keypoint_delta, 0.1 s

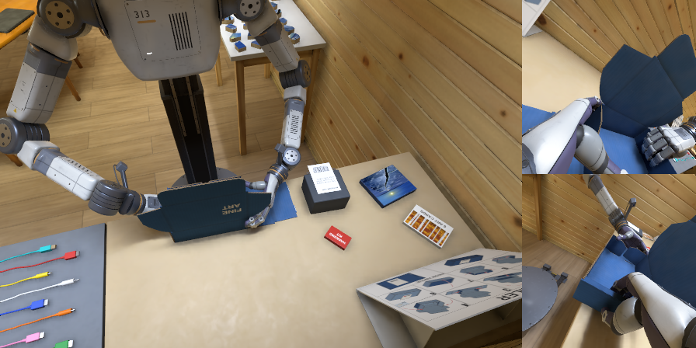R -267 812 459, 0 99 15, 98 -3 19, 7, tips 17 41 121, 21 62 124, 4 63 124, -12 74 121, -28 64 109. L -51 784 481, -94 17 -29, -30 -5 95, 96, tips 26 24 116, 21 -119 116, 4 -116 119, -13 -117 115, -28 -110 98. Base. Camera 1646, 1 80 60, 100 -2 0

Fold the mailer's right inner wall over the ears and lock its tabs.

R494500496512500504499500502t500508497i499493498m500496499r500498500l500499500 L499504500500502499499498499t489498501i500502501m500500500r500500500l500499500 B500500500
